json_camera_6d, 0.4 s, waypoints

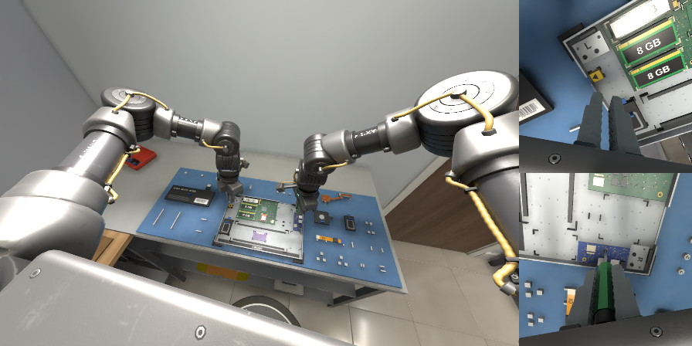R 151 137 652, 0 67 74, -18 -73 66, 16. L -117 104 704, -8 71 70, 61 59 -53, 9. Base. Head 14 48. Camera 690, 0 -67 -74
{"right": {"position": [0.151, 0.137, 0.652], "rotation": [-0.984, 0.132, -0.118, -0.177, -0.730, 0.660], "gripper": 0.016}, "left": {"position": [-0.117, 0.104, 0.704], "rotation": [0.785, -0.383, 0.486, 0.613, 0.587, -0.529], "gripper": 0.009}, "base": [0.000, 0.000, 0.000], "head": [0.243, 0.836]}

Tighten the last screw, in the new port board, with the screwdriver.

{"right": {"position": [0.151, 0.141, 0.656], "rotation": [-0.972, -0.171, 0.159, 0.233, -0.721, 0.653], "gripper": 0.000}, "left": {"position": [-0.117, 0.104, 0.704], "rotation": [0.785, -0.383, 0.486, 0.613, 0.587, -0.529], "gripper": 0.010}, "base": [0.000, 0.000, 0.000], "head": [0.241, 0.836]}
